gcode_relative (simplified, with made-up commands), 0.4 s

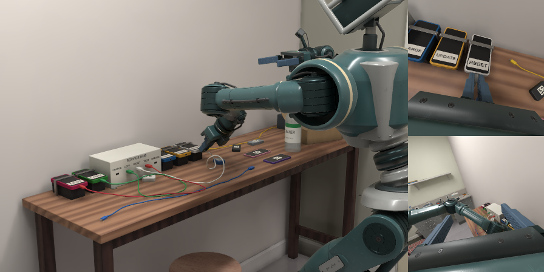R 408 -72 373, 38 92 -7, 92 -38 -5, 110. L 634 10 53, 70 -1 -72, 0 -100 1, 9. Base. Camera -687 1433 599, 66 -71 -25, -73 -68 0

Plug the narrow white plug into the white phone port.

T2 G91 G1 X-17.1 Y-4.1 Z-0.7 A-0.1 B2.4 C-0.3 S26.1
M100 (base) 0.9 -0.1 0.0
